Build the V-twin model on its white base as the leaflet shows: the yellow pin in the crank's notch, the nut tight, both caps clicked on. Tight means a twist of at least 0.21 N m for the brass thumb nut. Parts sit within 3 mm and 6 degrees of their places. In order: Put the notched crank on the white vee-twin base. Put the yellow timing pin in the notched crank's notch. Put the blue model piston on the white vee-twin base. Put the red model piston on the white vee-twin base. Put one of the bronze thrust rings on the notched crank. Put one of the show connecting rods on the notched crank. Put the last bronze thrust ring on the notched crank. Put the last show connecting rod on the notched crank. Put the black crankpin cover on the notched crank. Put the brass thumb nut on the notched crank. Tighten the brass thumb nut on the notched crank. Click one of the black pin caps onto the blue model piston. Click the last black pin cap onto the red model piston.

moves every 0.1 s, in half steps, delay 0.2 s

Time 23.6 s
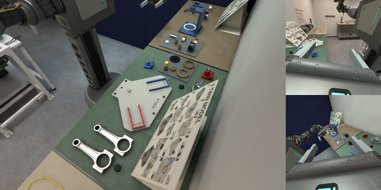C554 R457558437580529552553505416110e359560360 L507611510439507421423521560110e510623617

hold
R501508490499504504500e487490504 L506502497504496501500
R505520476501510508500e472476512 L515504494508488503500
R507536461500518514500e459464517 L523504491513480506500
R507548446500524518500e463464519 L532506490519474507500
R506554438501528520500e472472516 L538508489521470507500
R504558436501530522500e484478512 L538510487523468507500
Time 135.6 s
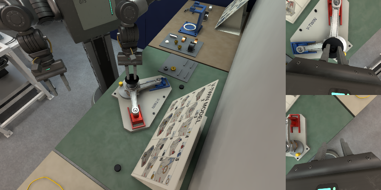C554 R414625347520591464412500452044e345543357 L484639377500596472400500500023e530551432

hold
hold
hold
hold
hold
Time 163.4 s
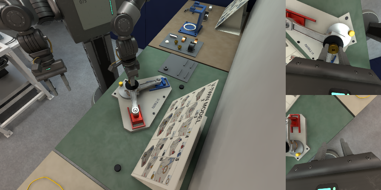C554 R414625347520591464412500452044e345543357 L484645378500600500473500596031e511544427

L502500500500612500500e488486502
L502500500500612500500
L502500500500588500500
L502500500500546500500
hold
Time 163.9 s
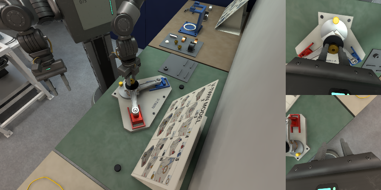C554 R414625347520591464412500452044e345543357 L484645378500600500567500574031e510543427

hold
L502500500500500500515
L502500500500500500512
hold
hold
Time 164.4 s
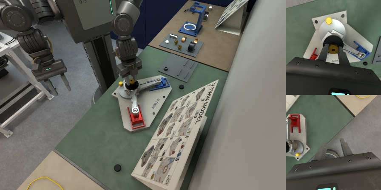C554 R414625347520591464412500452044e345543357 L484645378500600500581500559039e508541427

L498500502500492500500
L498500500498456500500
L500500500498418500500
L502500500500400500500
L502500500500398500500
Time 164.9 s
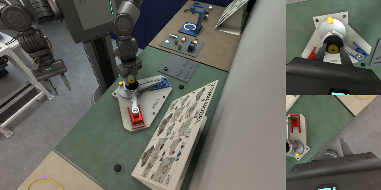C554 R414625347520591464412500452044e345543357 L484645378500600500572500569043e509542427

L498500500500396500500
L498500500500396500500
L500500500500396500500
L502500500500396500500
L502500502500396500500
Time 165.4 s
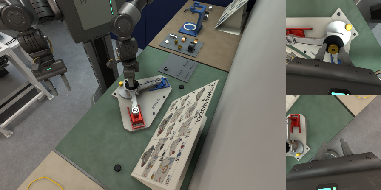C554 R414625347520591464412500452044e345543357 L484645378500600500487500599043e514548426

L500500502500396500500
L500500500500396500500
L500500500500396500500e504516497
L500500500500398500500e496502497
L500500500500396498500
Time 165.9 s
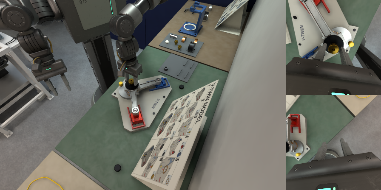C554 R414625347520591464412500452044e345543357 L484645378500600500411500546043e519555425

L500500500500394500500e500500500
L500500502500396500500e500498500
L500498500500396500500e498492502
L500500500500396500500
L500500500500396500500e500500500
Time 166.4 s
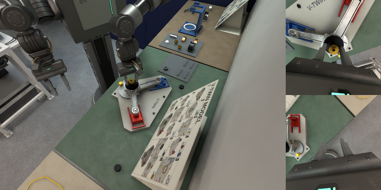C554 R414625347520591464412500452044e345543357 L484645378500600500416500446043e519556425

L500500500500396500500e498492502
L500498502500396498500e500496502
L500500502500396500500e498500500
L500500500500396500500e500502500
L500500500500394500500e500500500
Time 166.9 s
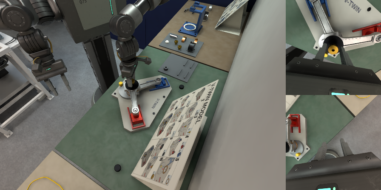C554 R414625347520591464412500452044e345544358 L484645378500600500495500400043e519556425

L500500500500394500500e498502498
L500500500500394500500e500500500
L500500502500394500500e502502500
L500500502500396500500e500500500
L500500500500398500500e500500500
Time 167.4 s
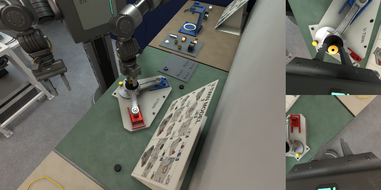C554 R414625347520591464412500452044e345544357 L484645378500600500573500432043e518556425

L500500500500404500500
L500500500500438500500
L502500500500476500500
hold
L500500502500500500460
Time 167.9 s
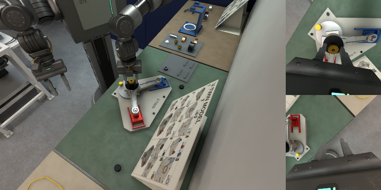C554 R414625347520591464412500452044e345544357 L484645378500600500600500508043e519558425

L500500502500500500460
L500500500500500500460
L500500500500500500462
hold
hold
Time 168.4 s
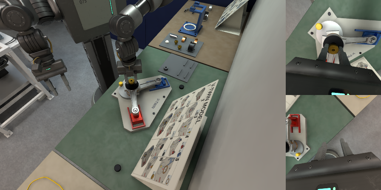C554 R414625347520591464412500452044e345544357 L484645378500600500600500510031e519558425

L502500500500508500500
L502500500500546500500
L502500500500586500500e490476503
L502500500500608500500
L500500500500612500500
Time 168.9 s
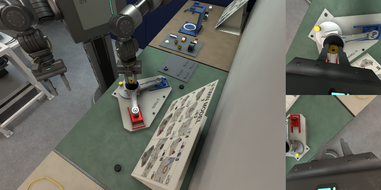C554 R414625347520591464412500452044e345544357 L484645378500600500599500487031e519557425

L500500500500612500500
L500500500500612500500e481470506
L500500500500612500500
L500500500500612500500
L500500500500612500500
